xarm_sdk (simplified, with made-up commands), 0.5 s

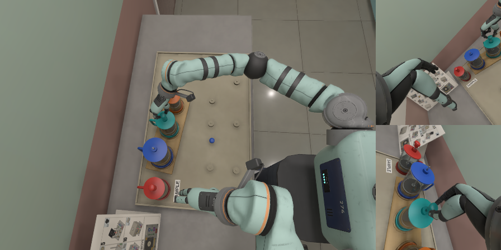R 631 -257 1083, 0 0 -100, 77 64 0, 9, tips 13 25 105, 13 55 105, 6 38 53. L 467 33 1310, 0 0 -100, -100 0 0, 81, tips 13 10 103, 18 -89 104, 3 -90 105. Base. Camera 462 37 1854, 8 -31 -95, -100 -7 -7
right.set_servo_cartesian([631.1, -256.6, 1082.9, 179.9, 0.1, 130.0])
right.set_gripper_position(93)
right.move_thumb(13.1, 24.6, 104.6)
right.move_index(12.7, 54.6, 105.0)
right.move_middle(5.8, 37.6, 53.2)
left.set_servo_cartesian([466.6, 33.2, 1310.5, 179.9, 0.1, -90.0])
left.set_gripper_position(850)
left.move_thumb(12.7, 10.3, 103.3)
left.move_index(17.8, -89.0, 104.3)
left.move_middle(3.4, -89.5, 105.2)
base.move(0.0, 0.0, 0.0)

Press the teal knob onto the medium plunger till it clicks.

right.set_servo_cartesian([631.0, -256.1, 1078.0, 179.9, 0.1, 130.0])
right.set_gripper_position(0)
right.move_thumb(14.1, 36.6, 100.6)
right.move_index(14.2, 43.6, 102.0)
right.move_middle(5.8, 37.6, 53.4)
left.set_servo_cartesian([466.5, 33.4, 1310.5, 179.8, 0.0, -90.0])
base.move(0.1, 0.1, 0.0)
